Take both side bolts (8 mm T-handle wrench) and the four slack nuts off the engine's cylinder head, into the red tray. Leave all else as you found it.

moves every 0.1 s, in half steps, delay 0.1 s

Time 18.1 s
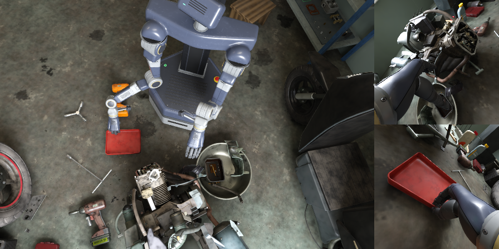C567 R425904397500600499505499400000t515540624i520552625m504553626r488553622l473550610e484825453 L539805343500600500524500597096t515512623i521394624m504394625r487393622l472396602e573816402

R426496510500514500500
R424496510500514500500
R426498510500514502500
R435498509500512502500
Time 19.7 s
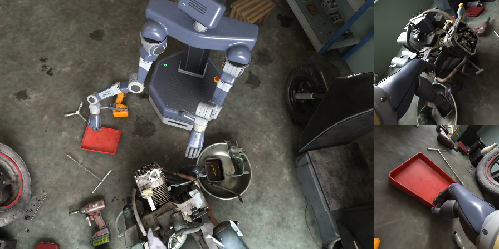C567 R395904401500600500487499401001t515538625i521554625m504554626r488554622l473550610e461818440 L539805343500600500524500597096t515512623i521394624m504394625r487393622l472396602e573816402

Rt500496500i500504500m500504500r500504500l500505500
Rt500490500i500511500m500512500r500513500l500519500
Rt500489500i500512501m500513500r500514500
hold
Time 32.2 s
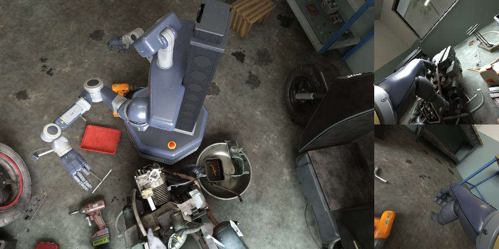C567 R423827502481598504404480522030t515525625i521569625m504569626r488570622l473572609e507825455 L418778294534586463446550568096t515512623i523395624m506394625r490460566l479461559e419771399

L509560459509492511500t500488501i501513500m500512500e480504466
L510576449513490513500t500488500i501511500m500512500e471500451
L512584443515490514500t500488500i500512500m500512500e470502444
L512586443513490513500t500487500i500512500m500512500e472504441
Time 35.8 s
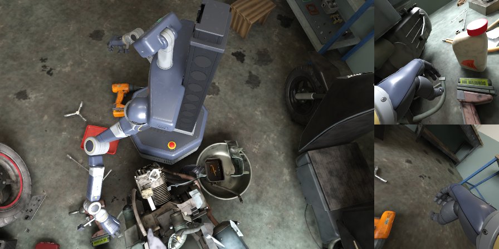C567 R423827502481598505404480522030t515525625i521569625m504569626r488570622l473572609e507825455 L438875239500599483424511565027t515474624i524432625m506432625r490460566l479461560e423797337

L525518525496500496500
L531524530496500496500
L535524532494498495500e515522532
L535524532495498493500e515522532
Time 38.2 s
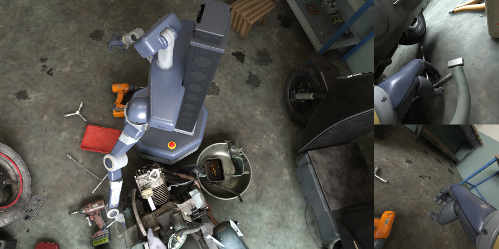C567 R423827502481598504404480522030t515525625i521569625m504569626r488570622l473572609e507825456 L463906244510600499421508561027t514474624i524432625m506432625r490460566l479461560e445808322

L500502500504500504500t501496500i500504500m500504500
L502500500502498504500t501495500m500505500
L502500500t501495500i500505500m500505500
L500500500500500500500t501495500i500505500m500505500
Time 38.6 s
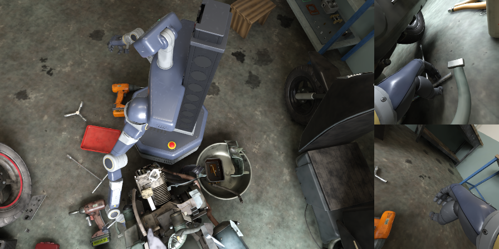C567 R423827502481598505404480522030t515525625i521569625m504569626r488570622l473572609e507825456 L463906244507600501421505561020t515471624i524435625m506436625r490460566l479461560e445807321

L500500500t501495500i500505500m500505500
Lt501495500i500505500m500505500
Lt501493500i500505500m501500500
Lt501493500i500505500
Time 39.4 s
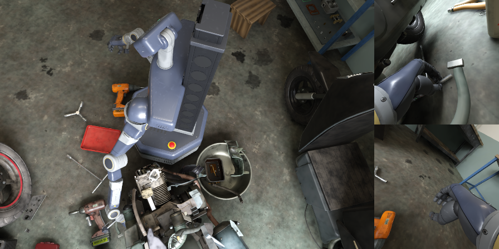C567 R423827502481598504404480522030t515525625i521569625m504569626r488570622l473572609e507825455 L463906244507600501421505561008t514464626i524442626m507440626r490460566l479461560e445807321

Lt508451466i494529485m498524485l501500497
Lt510448459i493532481m499524484r500500497
Lt510455465i495525486m499522486r500500497l501499497
Lt508462472i495523487m499513491r500500497
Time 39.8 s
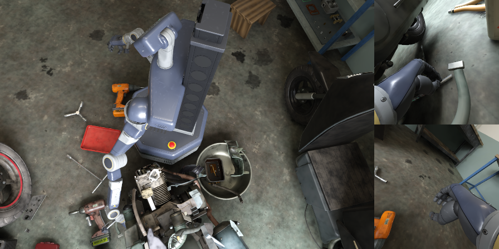C567 R423827502481598504404480522030t515525625i521569625m504569626r488570622l473572609e507825455 L463905244507600500421506561000t515452621i523447625m505451620r490460563l479461557e444807321

Lt506466477i496520489m499511494r500500497l500500498
Lt505470481i496518491m499509495r500499497l500500498
Lt504474485i497515493m499506497
Lt503479489i497513494m498504498l500499499
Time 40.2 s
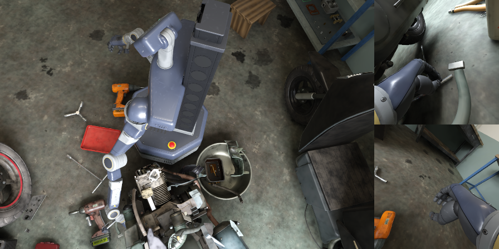C567 R423827502481598504404480522030t515525625i521569625m504569626r488570622l473572609e507825455 L463905244508600500421506561000t516453621i523447625m507451621r490459559l479460554e444807321

Lt502483492i496510495m498502499r500499500
L502510504t501488495i496507497m500499500r500499501l500500501
L503508508t501494498i499505498m501498501r500500502
L503504510498502498500t501500500i500503499m501496502l501501502
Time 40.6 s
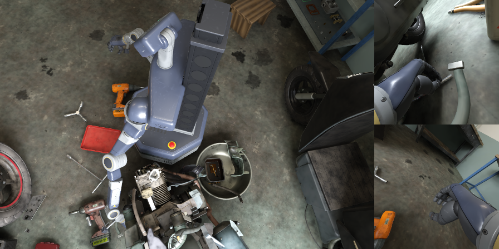C567 R423827502481598504404480522030t515525625i521569625m504569626r488570622l473572609e507825455 L463905244507600500421506561000t515452621i523446625m506448622r490458559l478459554e444807321

L501500512498502496500t500502501i499502499m500496502r500501502
L500494514498502496500t499508503i500499500m500500503r500501506l500501505e484500520
L498488514496502496500t499508503m500500503
L496484514494502495500m500503501
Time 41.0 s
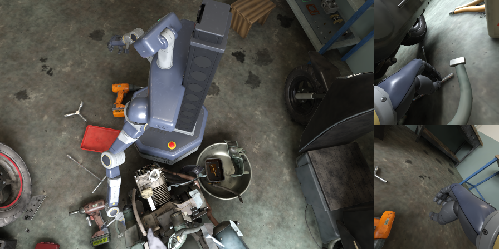C567 R423826502481598505404480522030t515525625i521569625m504569626r488570622l473572609e507825455 L463904246510600499422509562000t515457623i524445625m506446625r490460564l479461558e442808325

L497484512494504495500t501489496i499505498m500505497
L499486510494502495500t504466483i496516493m499515491r500500498l501500498
L499490506t508453466i494524487m498522485r500500497
Lt509454462i494526485m498523483r500500497l501500497
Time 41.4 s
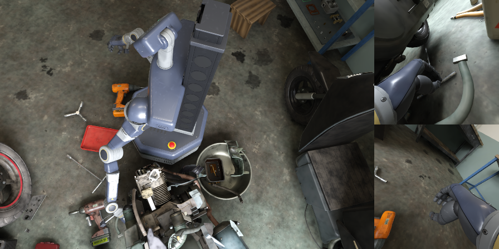C567 R423827502481598505404480522030t515525625i521569625m504569626r488570622l473572609e507825455 L463901248513599494423514563000t515453622i523447624m505450623r490460565l479461558e438809332

Lt508461470i495524487m499519486r500500497l501499497
Lt505471479i495518491m499513492r500500497
L500496504498500500500t503484488i498511495m499502500r500500497l500500498
L497490508496502498500t502490493i499508497m499499501r500500497l500500498
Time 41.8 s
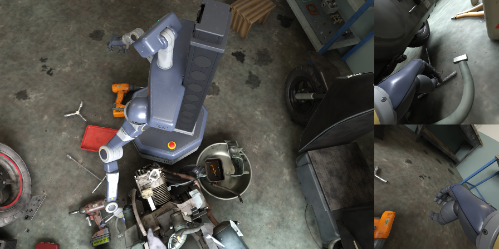C567 R423827502481598505404480522030t515525625i521569625m504569626r488570622l473572609e507825455 L462901249514599494423514563000t516442617i524451623m505459617r491460561l479460555e438809332

L489478511494504497500t499497498i498503500m499496502l500500498
L479466512490504501500t498505502i498499502m499493504r499499497l500499498
L471456509487504505500t499514506i499495503m500490505l500499498
L469452507487502507500t499514506i500496502l500499498
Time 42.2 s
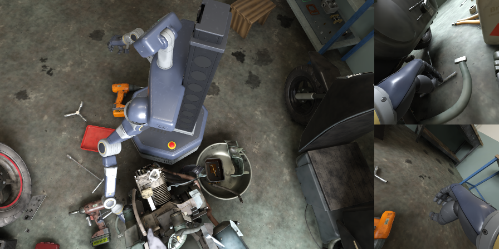C567 R423827502481598505404480522030t515525625i521569625m504569626r488570622l473572609e507825455 L459896251513598488425518564000t516443617i526449625m505456619r490459558l479459552e435810340

L466454500487502509500t498513505i500498501r500498500l500499500e476488538
L462458494489504509500t498513504r500499502l500500502
L462462484495504508500i500499500
L459466473499504508500i501499500m500491505r500500502l501501502
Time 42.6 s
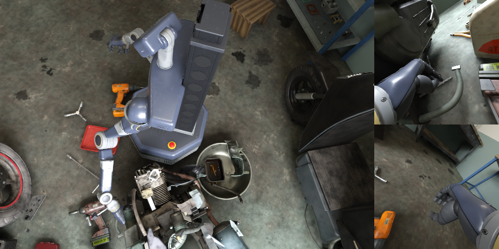C567 R423827502481598505404480522030t515525625i521569625m504569626r488570622l473572609e507824455 L451886250507598479426519564000t516445618i526447626m505456619r490458558l478459553e430808348

L460468463501504508500t497513504i501498500
L456472459503506508500r500500501
L462476464503506506500i501497501
L471482473502504504500t496513504l500500501
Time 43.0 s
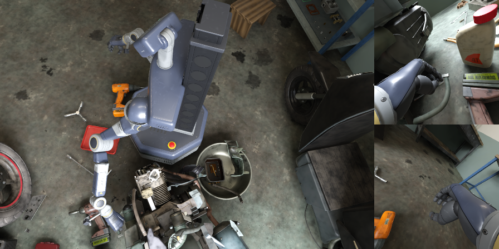C567 R423827502481598505404480522030t515525625i521569625m504569626r488570622l473572609e507824455 L441880242501598480427514567000t516446617i526448626m505456619r490458560l479459554e426803343

L484490484502502504500i501497501e490486483
Lm499492504e493490491
Li499500500
L502498500i499501500
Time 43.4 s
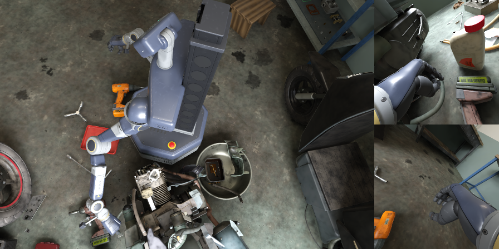C567 R423826502481598505404480522030t515525625i521569625m504569626r488570622l473572609e507825455 L438878239499598482428512568000t514457620i527445627m504447624r490458560l478459555e424800339

Lt502480491i496512496m500510495r500501501
L500498500t502486495i497509497m500508496
Lt501498500i499491502m501510491
Lt498526507i499469504m502512478r500500502l500501501
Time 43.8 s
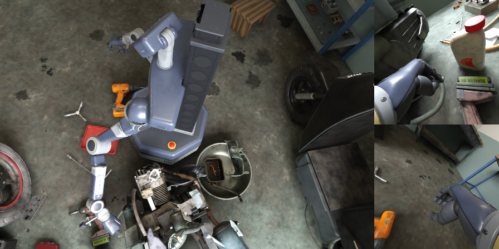C567 R423827502481598505404480522030t515525625i521569625m504569626r488570622l473572609e507825455 L438878239499598482428512568000t514451619i525450625m502450623r490459561l478459555e424800339

Lt498552506i494452500m503508464l500500502
Lt497553502i491457495m501499462r500501503l500500502
Lt500538497i494475495m500496478r500501503l500500502
Li496490497r500500502
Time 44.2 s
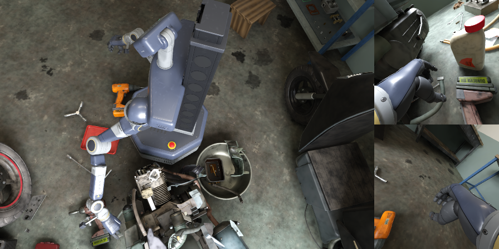C567 R423827502481598505404480522030t515525625i521569625m504569626r488570622l473572609e507825455 L438878239499598482428512568058t513502625i519400625m505457580r490460564l478460557e424800339

Lm500499496r500500502l500500501
Lt501502499
Lt501487501i499508502l501501502
Lt501484500i499512502
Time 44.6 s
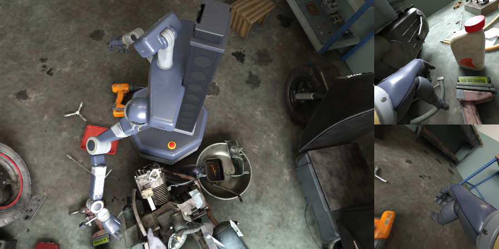C567 R423827502481598505404480522030t515525625i521569625m504569626r488570622l473572609e507825455 L438878239499598482428512568072t514512623i516394624m505456574r490460566l478460558e424800339

Lt500484495i499511501
Lt500486488i499511494m501501500
Lt501488485i500511490
Lt502487489i501512483
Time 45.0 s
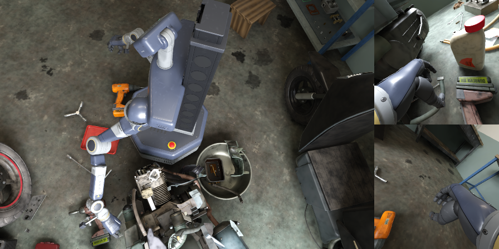C567 R423827502481598505404480522030t515525625i521569625m504569626r488570622l473572609e507825455 L438878239499598482428512568040t515490615i515413622m506456574r490460566l479461560e424800339

Lt501487494i501511488
Lt501491498i501510494
Li501510498
Lt500501499i501506499
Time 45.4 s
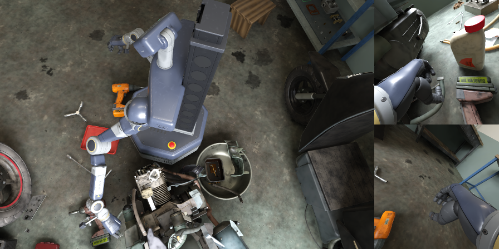C567 R423827502481598505404480522030t515525625i521569625m504569626r488570622l473572609e507825455 L438878239499598482428512568019t517476607i516427608m506457574r490460566l479461560e424800339

Lt500502500i501503500
Lt500501500i500501500
Li500502500
Lt500493498i501508497m500500498r500499498l500500498
L504504502t500498499i500502499m499500500r500499500l500500499
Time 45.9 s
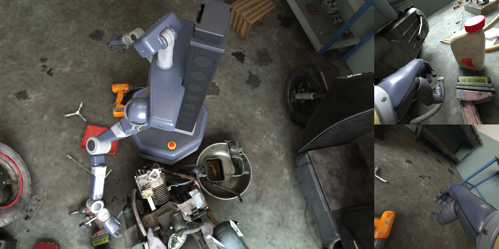C567 R423827502481598505404480522030t515525625i521569625m504569626r488570622l473572609e507825455 L438878239499598482428512568017t517477606i517432608m506457574r490460566l479461560e424800339

L508514503504500500500t500499501i499498501m500500501
L513526506508500501500t500501501i499496502r500500501l500500501
L519534510510498501500
L526534519508496499500i500499500
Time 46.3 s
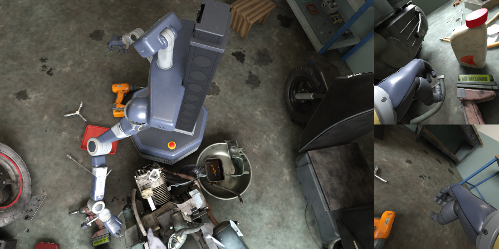C567 R423827502481598505404480522030t515525625i521569625m504569626r488570622l473572609e507825455 L440881240498599484428510568014t517474606i517433608m506457574r490459566l479461559e425800337

L531528526504496496500
L535520530501494494500
L539516532499492494500e505514525
L536516534499492494500
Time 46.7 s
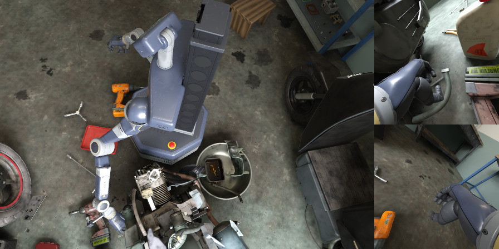C567 R423827502481598505404480522030t515525625i521569625m504569626r488570622l473572609e507825455 L447888245501599488425509566014t517474606i517433608m506457574r490459566l479461560e428804339

L537516532499494494500
L535520528501494494500
L534524520505494494500
L533530512507494493500
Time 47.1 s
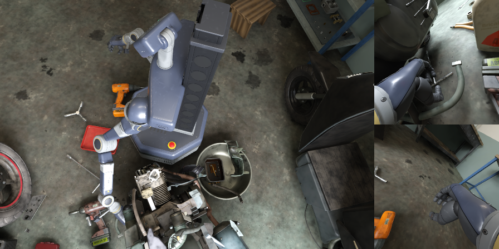C567 R423827502481598505404480522030t515525625i521569625m504569626r488570622l473572609e507825455 L455892252507599488422513562014t517474606i517433608m506457574r490459566l479461560e430807344

L532534503511494491500
L526536497513494493500
L527538493513496493500
L523536490510498497500
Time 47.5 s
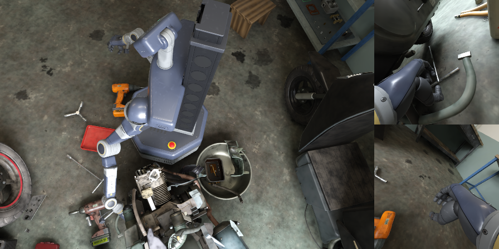C567 R423827502481598504404480522030t515525625i521569625m504569626r488570622l473572609e507825455 L462899253512599496420513559014t517474606i517433608m506457574r490459566l479461560e435809337

L516530484509500507500
L508524481509504511500
L506522483507504511500
L502520486503502508500
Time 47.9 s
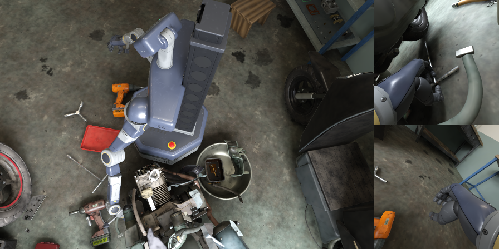C567 R423827502481598504404480522030t515525625i521569625m504569626r488570622l473572609e507825455 L465907251510599504420506560014t517474606i517433608m506457574r490459566l479461560e442809327

L501516492
L500514496
L500510498
L500506500
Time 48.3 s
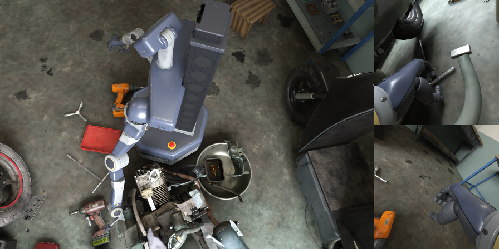C567 R423827502481598504404480522030t515525625i521569625m504569626r488570622l473572609e507825455 L466911249507600505421502561014t517474606i517433608m506457574r490459566l479461560e447808321

hold
hold
hold
L500502500
L500504500
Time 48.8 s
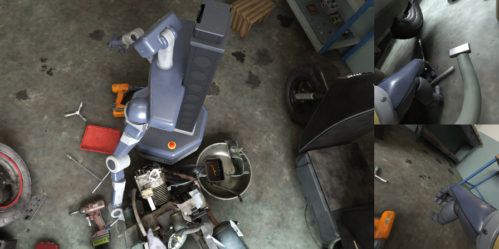C567 R423827502481598504404480522030t515525625i521569625m504569626r488570622l473572609e507825456 L466911249507600505421502561014t517474606i517433607m506457574r490459566l479461560e448809320

hold
Lt501500501
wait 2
Lt501495501i500504501
hold
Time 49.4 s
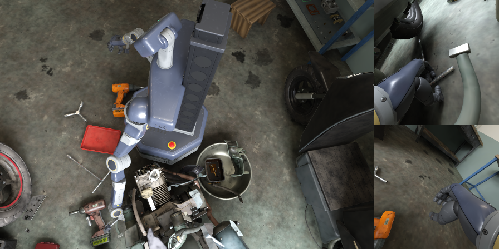C567 R423827502481598504404480522030t515525625i521569625m504569626r488570622l473572609e507825455 L466912248507600505421502561014t516474606i517433607m506457574r490459566l479461560e449808320

Lt501495500i500505500
Li501505500
Li501505500
Lt501498500i501505500
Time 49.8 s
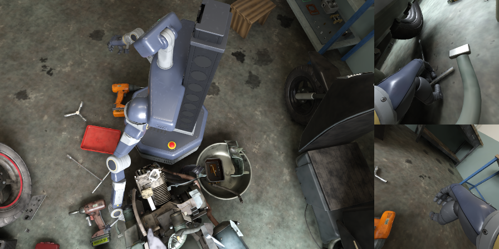C567 R423827502481598504404480522030t515525625i521569625m504569626r488570622l473572609e507825455 L466912248507600505421503561008t517470606i518437608m506457574r490459566l479461560e449808320

Lt500497500i500505500
Lt501496500i499500500
Li500499500
Lt501496500
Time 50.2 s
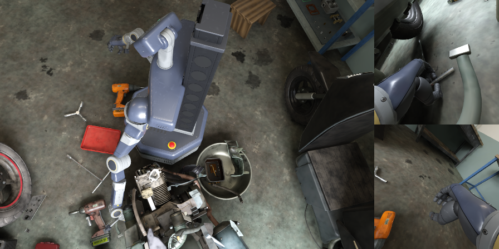C567 R423827502481598504404480522030t515525625i521569625m504569626r488570622l473572609e507825455 L466912248507600505421503561004t517467606i518440607m507457574r490459566l479461560e449808320

hold
hold
Lt500497500
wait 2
Lt500501500i500501500m500500499r500500499
Lt501499499i501504499m500500497r500500497l500500498
Lt501498498l501500497
Li500504499m500500497r500500497
Lm500500497r500500497l501499497
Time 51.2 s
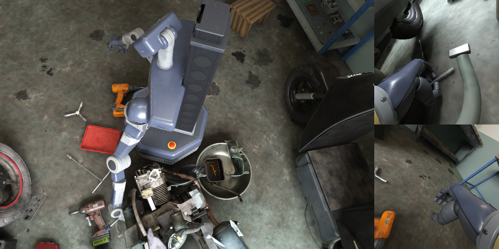C567 R423827502481598504404480522030t515525625i521569625m504569626r488570622l473572609e507825456 L466912248507600505421503561000t518463605i519440607m507457572r490459563l479461557e449808320

Lt500498499m500500497
Lm500500497r500500497l500500498
Lm500500497l500500498
Lt500495498i501506498m500500497r500500497l500500498
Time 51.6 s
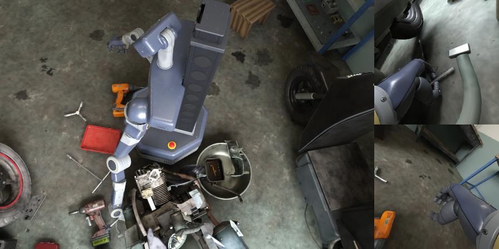C567 R423827502481598504404480522030t515525625i521569625m504569626r488570622l473572609e507825456 L466912248507600505421503561000t518463605i518441607m507456568r491460560l479460554e449808320

Lt501490495i502510495m500500497r499499498l500499498
hold
Lt501490495i502510495m500499498r500499499l500499499
Lr500499498l500499499
Lm500499499
Lr500499499
hold
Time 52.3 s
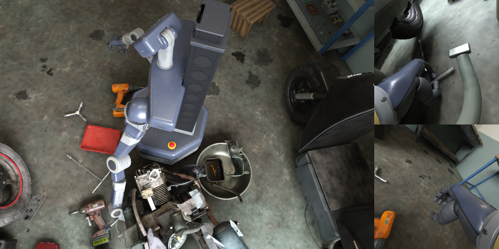C567 R423827502481598504404480522030t515525625i521569625m504569626r488570622l473572609e507825456 L466912248507600505421503561000t518462605i519442606m507455563r490458556l478458551e449808320

hold
L498498504
L497494506500500498500
L497490508
L499486508498498496500
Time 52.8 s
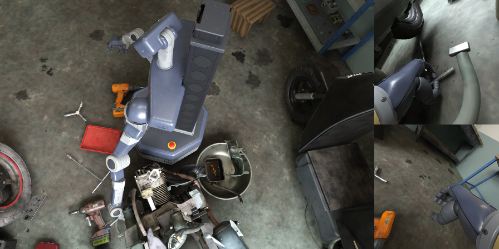C567 R423827502481598505404480522030t515525625i521569625m504569626r488570622l473572609e507825456 L466911249508600505421503561000t518462605i519442607m507455563r490458556l478458551e448809321

L499482508496498496500e478498518
L499480508497498494500e476498521
L499480508497498494500e480500520
L499484508i502511493
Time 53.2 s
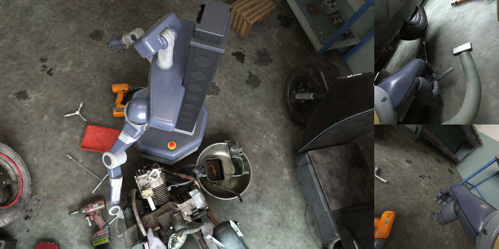C567 R423827502481598505404480522030t515525625i521569625m504569626r488570622l473572609e507825455 L465908251512599503420508560000t517461605i519442607m507455563r490458556l478458551e443809325

L500490504
L500496502500500498500
hold
hold
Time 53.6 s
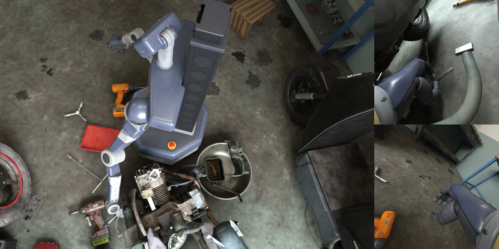C567 R423827502481598505404480522030t515525625i521569625m504569626r488570622l473572609e507825455 L465907252513599502420509559000t517461605i519442607m507455563r490458556l478458551e441809328

hold
Lt502485492i503517489
Lt503480488i504521485
Lt503480487
Lt503479487i504521484
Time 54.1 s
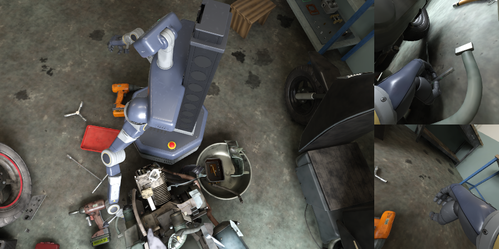C567 R423827502481598505404480522030t515525625i521569625m504569626r488570622l473572609e507825455 L465907252513599502420509559000t517461605i519442608m507455563r490458556l478458551e441809328

hold
hold
hold
hold
L500496498498500498500
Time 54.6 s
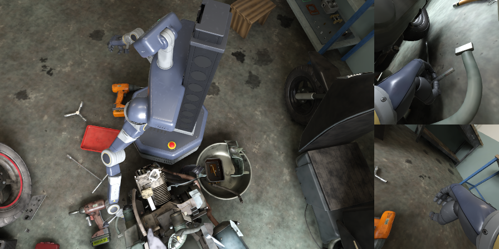C567 R423827502481598505404480522030t515525625i521569625m504569626r488570622l473572609e507825455 L465907252513599502420509559000t517461605i519442608m507455563r490458556l478458551e441809328

L500494498496500496500
L500492500496500496500
L500492502494500495500
L500492500495500493500t504479487i505522483
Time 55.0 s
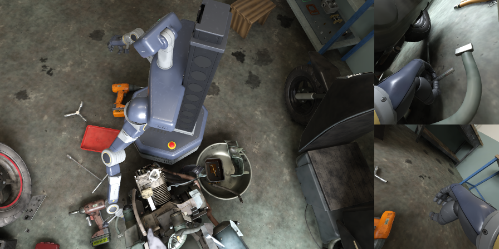C567 R423827502481598505404480522030t515525625i521569625m504569626r488570622l473572609e507825455 L465906251515599500420512559000t517461605i519442608m507455563r490458556l478458551e442809328

L500494500
L500494500498500498500
hold
hold
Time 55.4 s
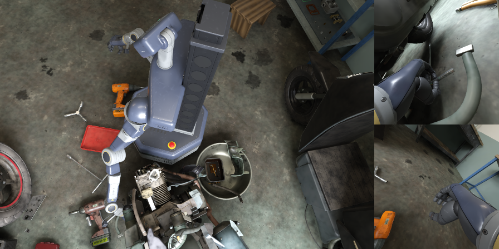C567 R423827502481598505404480522030t515525625i521569625m504569626r488570622l473572609e507825455 L466905251518598498421516559000t516461605i518442608m507455563r490458556l478458551e442810329

L500498500
hold
hold
L503508506500504500500
L509518513500506500500
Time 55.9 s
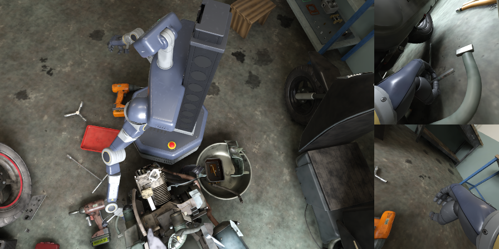C567 R423827502481598505404480522030t515525625i521569625m504569626r488570622l473572609e507825455 L466905252519598498421516559000t516461605i518442608m507455563r490458556l478458551e442810329

L510524515500506500500
L509522513500504498500
L505512509
L502502502500502500500
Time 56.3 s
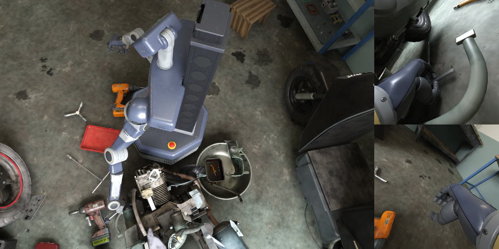C567 R423827502481598505404480522030t515525625i521569625m504569626r488570622l473572609e507825455 L467910254519598497423516562000t516461606i518442608m507455563r490458556l478458551e445812331

hold
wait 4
Lt506480487i506522481
hold
hold
